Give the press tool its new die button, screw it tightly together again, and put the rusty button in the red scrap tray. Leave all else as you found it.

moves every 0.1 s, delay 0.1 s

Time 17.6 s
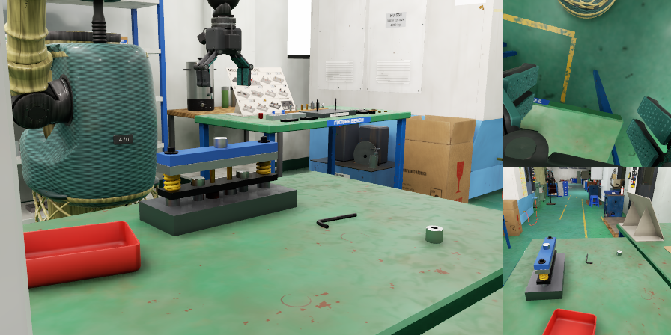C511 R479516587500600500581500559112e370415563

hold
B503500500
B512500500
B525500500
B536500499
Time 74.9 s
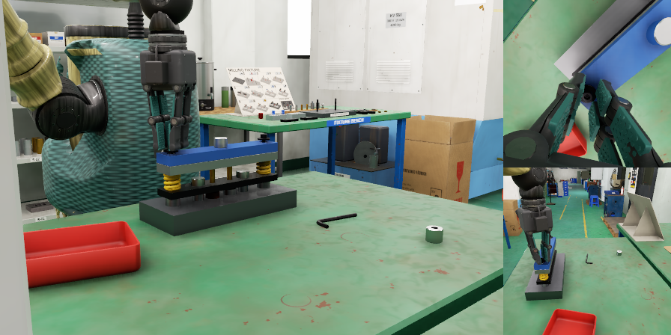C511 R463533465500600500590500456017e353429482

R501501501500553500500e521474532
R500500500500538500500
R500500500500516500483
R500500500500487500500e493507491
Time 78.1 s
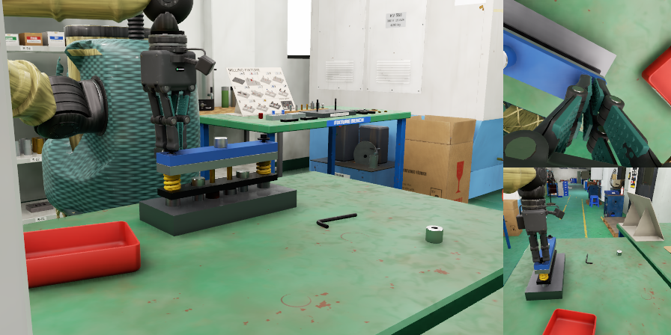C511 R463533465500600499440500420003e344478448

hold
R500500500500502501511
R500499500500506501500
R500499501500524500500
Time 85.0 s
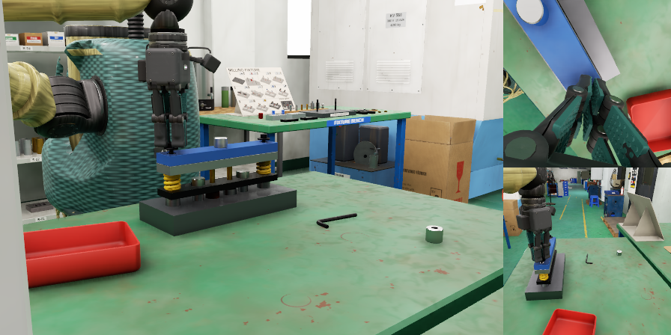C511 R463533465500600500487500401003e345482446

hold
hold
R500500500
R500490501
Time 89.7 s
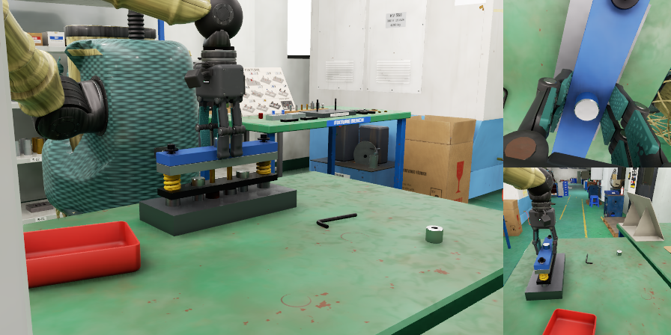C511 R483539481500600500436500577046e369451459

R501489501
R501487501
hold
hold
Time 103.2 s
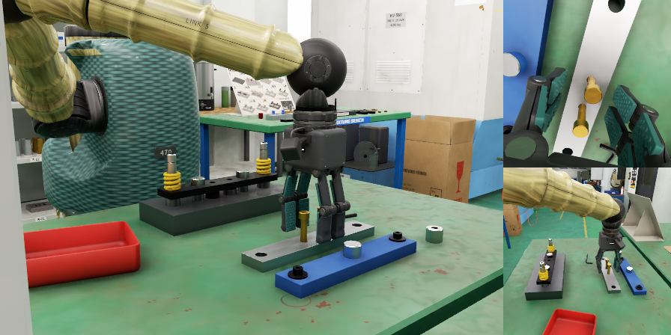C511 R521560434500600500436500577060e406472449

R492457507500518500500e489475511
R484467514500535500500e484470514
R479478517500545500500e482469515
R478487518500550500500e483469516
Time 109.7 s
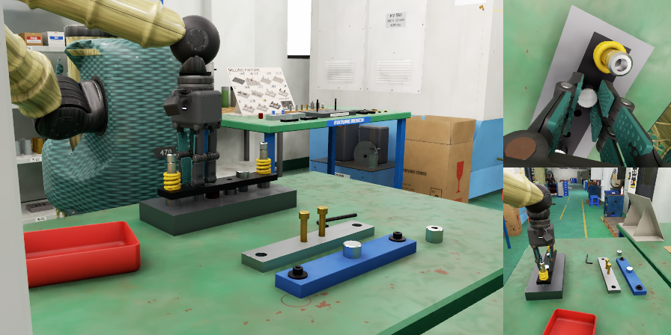C511 R473550473500600499420500560021e360456456

R501501501500445501500
R501501501501446500500e498521488
R501501501501447500500
R501501501500448501500e499519490
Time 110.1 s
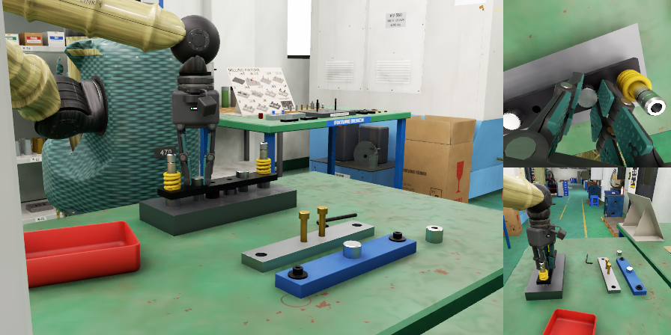C511 R473550473500600500401500484021e358465451

R501501501500449501500
R501501501501465500500
R501501501501486500500
hold
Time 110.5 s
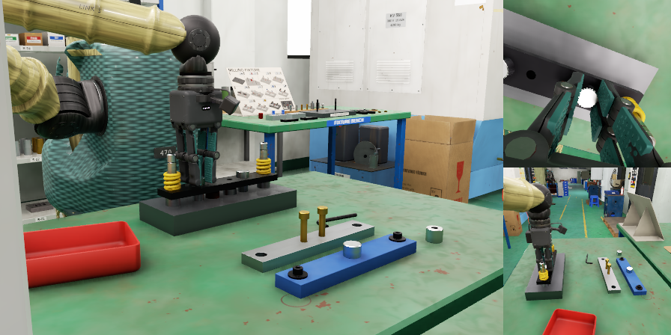C511 R473550473500600500428500431021e358471448

R500501501500500500500
hold
R500501501500500500510
R501501500500502500507
R501500500500504500500
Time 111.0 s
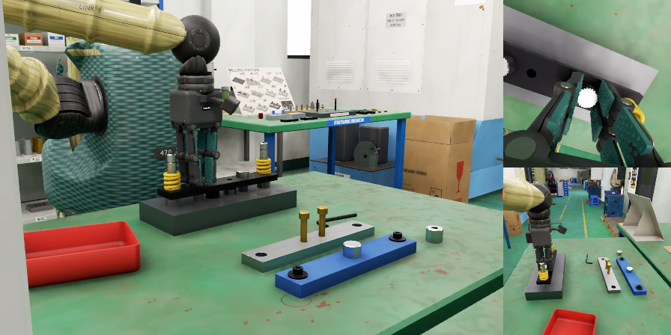C511 R473550473500600500429500430028e358471448

R500499501500520500500e501495502
R500499501500539500500
R500499501500550500500e502484508
R501499501500554500500
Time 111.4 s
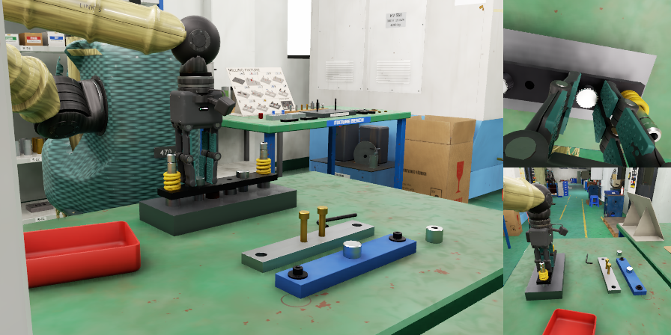C511 R473550473500600500411500455028e358469449

R501499501500555500500e502482510
R500499500500555500500
R500500500500554500500e503481511
R500499501499554500500
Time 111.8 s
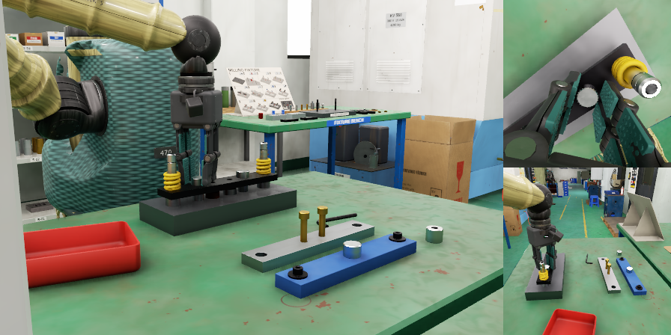C511 R473550473500600500406500534028e359461453

R500500501499555500500e505479513
R500500500500555500500
R500500500500554500500e506478515
R501499500500554500500
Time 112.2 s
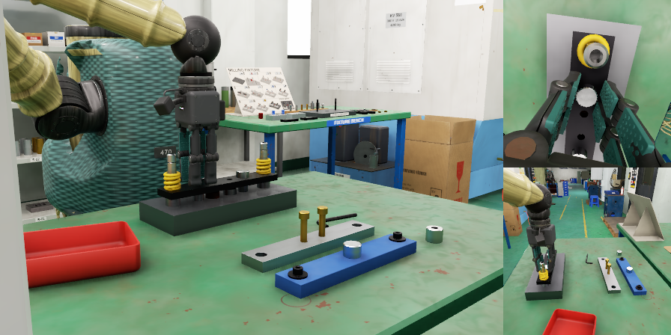C511 R473550474500600500460500592028e361452459

R501499501500555500500e509474520
R500499500499555500500
R499499500499554500500e511473523
R500499501500554500500
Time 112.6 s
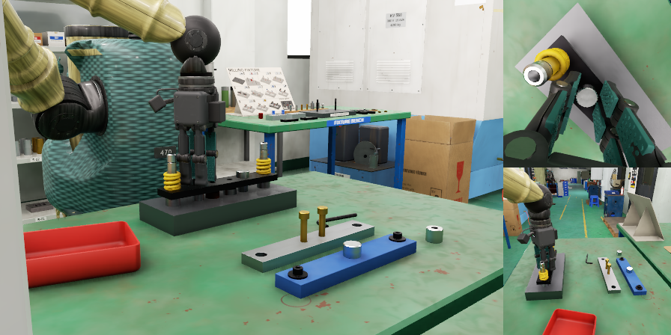C511 R473550473500600500540500592028e365440468

R500500501500555500500e515473527
R500500500500555500500
R500499500500554500500e519472533
R501498500499554500500e522472535
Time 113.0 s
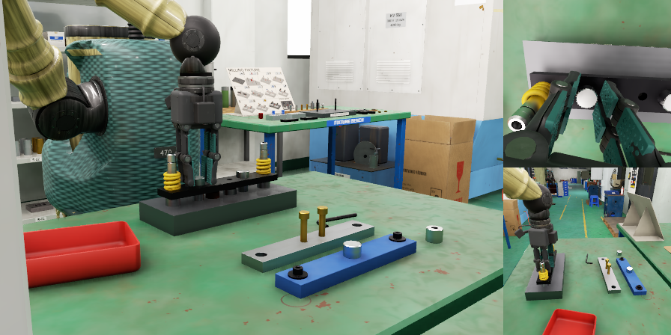C511 R473550474500600500594500534028e372428479

R500499501499554500500
R500500501500554500500e527474539
R500500500500555499500e528477539
R500500500500555500500e530480540
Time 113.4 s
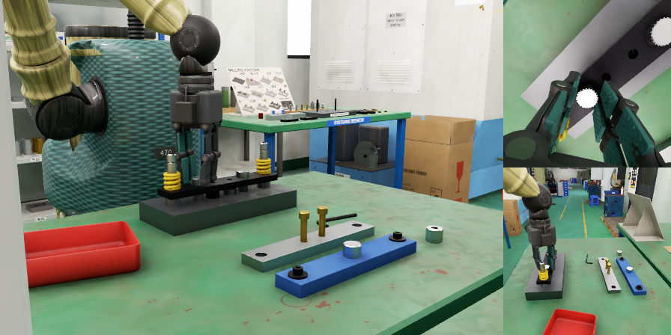C511 R473550474500600500589501455028e383417495

R500500501500554500500
R501499501499553500500e533485541
R500499500499538500500
R500500500500515500472
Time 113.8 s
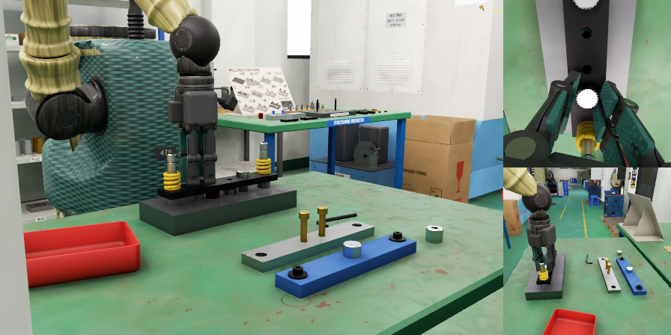C511 R474550474500600500528500404028e396409513

R500501499500487500500
R500500500500462500500e476509471
R500500500500448500500
R500500500501444500500e465519455
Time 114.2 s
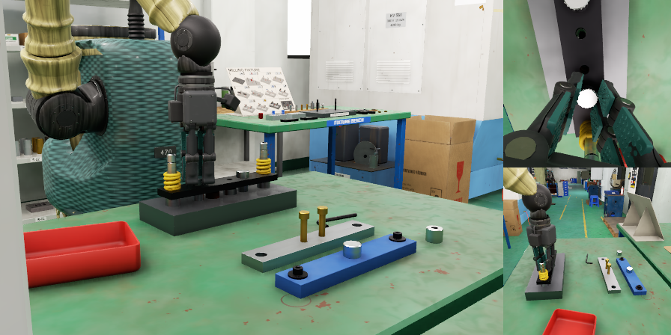C511 R474550474500600500539500408022e394410511

R500500500501444500500e465523454
R500500500501444500500e467526455
R500501500501444500500e470528456
R500501500501445500500e473530458
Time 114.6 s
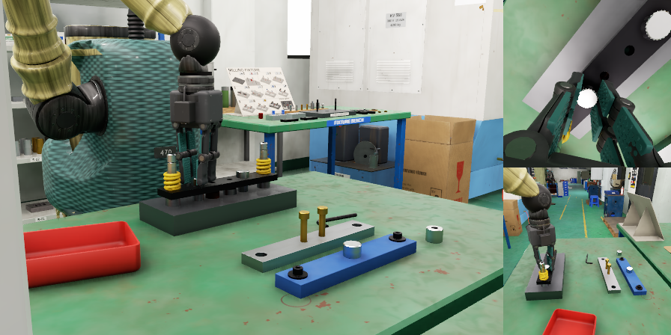C511 R473550474500600499594500467022e381418493

R501501500501445500500e476531461
R501501500501445501500e479532463
R501501500500445500500
R501501500500445500500e483531470
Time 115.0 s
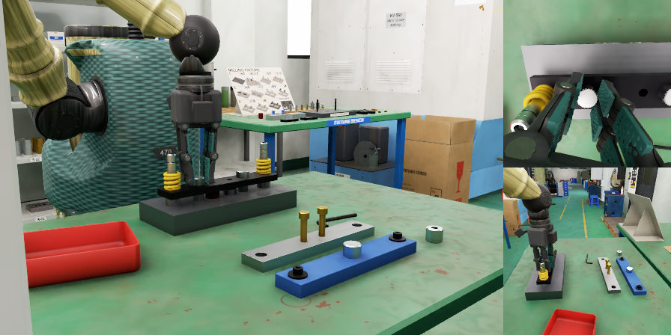C511 R473550474500600500589500546022e370430477

R501501500500444500500
R501501500501444500500e488530474
R501501500501445500500e489529475
R501501500501445500500
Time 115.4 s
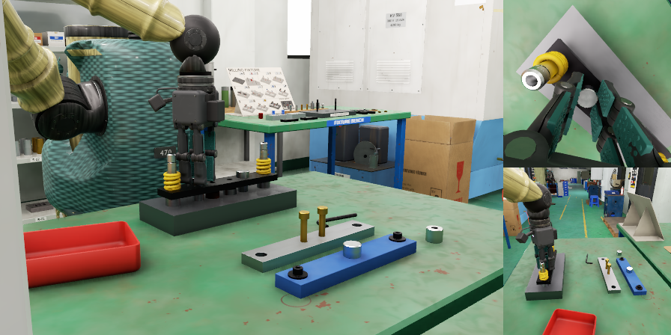C511 R473550473500600500526500596022e364443466

R501501501500445500500e492527481
R501501501500445500500
R501501501501444500500e494525484
R501501501501444500500
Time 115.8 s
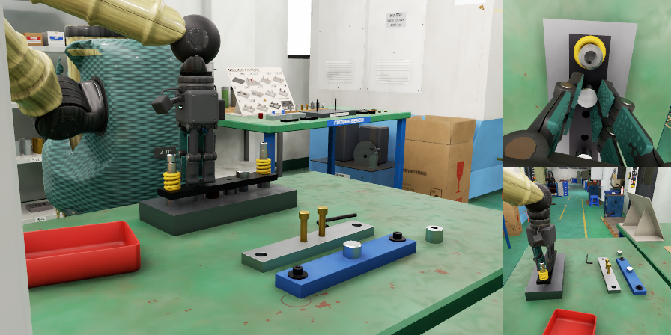C511 R473550473500600500448500585022e361453458

R501501501501445500500e496524485
R501501501501445500500
R501501501501445500500e497521488
R501501501500446500500
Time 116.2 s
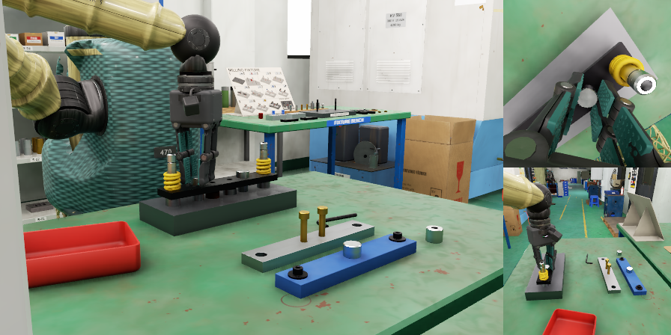C511 R473550473500600500402500520022e359462452

R501501501500447500500e498520490
R501501501500448501500
R501501501500459501500
R501501501500480500500
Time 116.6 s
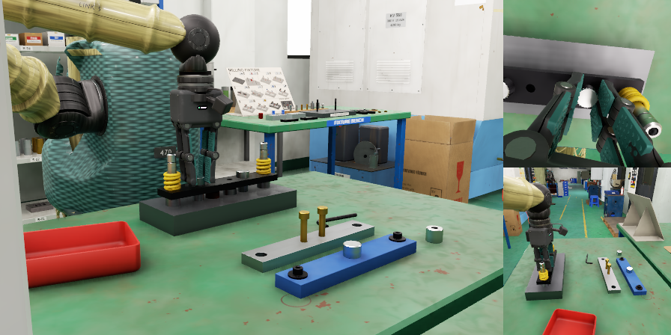C511 R473550473500600500417500444022e358470448

hold
hold
R500500500
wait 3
R501500500500501500510
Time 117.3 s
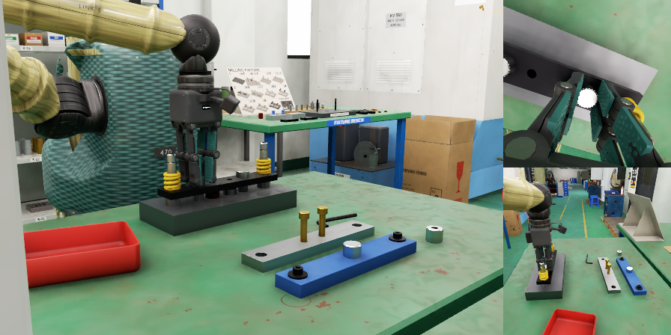C511 R473550473500600500428500430022e357471448

R501500500500506500507
R500500500500524500500
R500499501500542500500e501487506
R501499501500551500500
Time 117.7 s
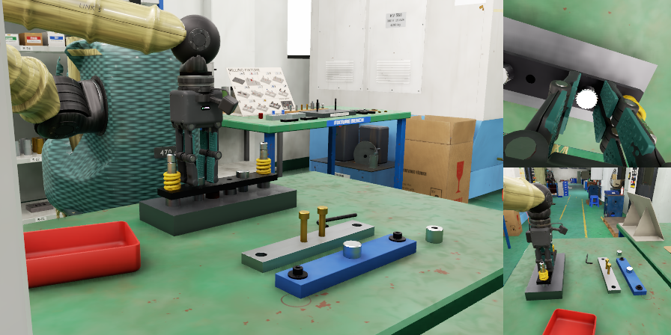C511 R473550473500600500418500443029e358469449

R501500500500554500500e503483509
R500499501500554500500
R500499501500554500500e502481511
R500499501500555500500
